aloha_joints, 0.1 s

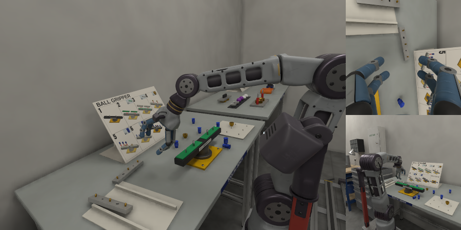R joints -20 -19 117 5 46 15, 702 156 130, 53 25 -81, 84 -3 54, 74, tips 19 -49 146, 18 41 147, -18 41 147, -18 -41 147. Torso joints 113. Base. Camera 254 590 424, 59 -75 -30, -80 -60 -8
[-0.343, -0.334, 2.046, 0.083, 0.807, 0.264, 0.58, 0.019, -0.049, 0.146, 0.018, 0.041, 0.147, -0.018, 0.041, 0.147, -0.018, -0.041, 0.147, 0.113, 0.000, 0.000, 0.000]

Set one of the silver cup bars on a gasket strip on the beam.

[-0.405, -0.310, 2.177, 0.063, 0.490, 0.280, 0.45, 0.019, -0.040, 0.146, 0.018, 0.033, 0.147, -0.018, 0.033, 0.146, -0.018, -0.033, 0.147, 0.113, 0.000, 0.000, 0.000]
